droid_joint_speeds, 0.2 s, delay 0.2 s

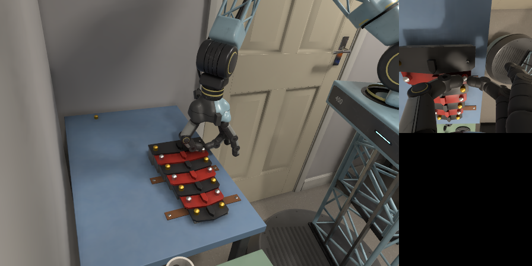R joints 45 50 53 124 -67 43 -137, 584 -14 56, 0 0 -100, -98 -22 0, 6, tips 0 -17 158, 30 95 176, 0 12 160, -30 95 176. Torso joints 524. Camera 743 665 555, -17 -83 -54, -99 13 11

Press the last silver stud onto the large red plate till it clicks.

[0.00, 0.06, 0.01, -0.01, -0.08, 0.02, 0.05, 1.00, 0.000, 0.030, -0.025, 0.000, -0.007, -0.001, 0.000, -0.045, -0.045, 0.000, -0.007, 0.004, -0.001]
